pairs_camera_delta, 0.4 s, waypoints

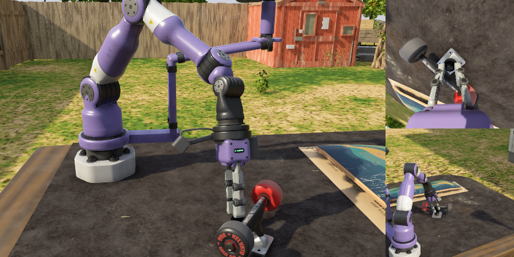R 74 136 602, 5 100 -2, -24 4 97, 20. Camera 371, 0 -95 -30

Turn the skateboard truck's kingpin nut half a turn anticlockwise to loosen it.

position x=+0 y=-1 z=-1 rotation rx=+6.7 ry=+26.4 rz=+4.4
